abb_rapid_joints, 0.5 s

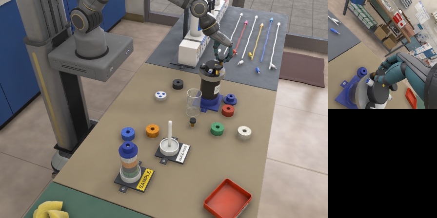R joints 9 33 17 82 -24 31 22, 629 34 201, -1 0 -100, 100 -5 -1, 17, tips 13 25 104, 18 55 105, 3 55 105. Torso joints 521. Base. Camera 777 -1001 830, -26 70 -66, 93 36 1
MoveAbsJ [8.7,33.1,16.6,82.0,-23.9,31.3,21.6], vmax, fine, tool0;
g_MoveTo 17.0;
Set_thumb [12.8,25.4,104.1];
Set_index [17.5,54.8,105.1];
Set_middle [2.9,55.2,105.4];
Set_torso [521.2];
Set_base [0.0,0.0,0.0];

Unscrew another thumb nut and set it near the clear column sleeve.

MoveAbsJ [26.4,39.0,36.2,78.1,-13.7,34.2,-15.1], vmax, fine, tool0;
g_MoveTo 2.2;
Set_thumb [13.3,39.6,99.4];
Set_index [16.9,45.7,102.2];
Set_middle [3.4,49.7,103.3];
Set_base [0.0,0.1,0.0];
